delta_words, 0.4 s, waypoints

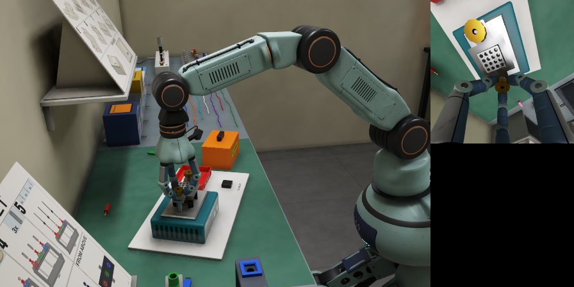R -112 526 876, 0 100 0, 41 0 -91, 21, tips 0 -18 146, 17 9 146, -16 10 146. Base. Camera 1469, -2 42 91, 100 4 0

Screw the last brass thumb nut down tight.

R up 1 cw 51 close 15t500510495i487494494m512491493 B500500500
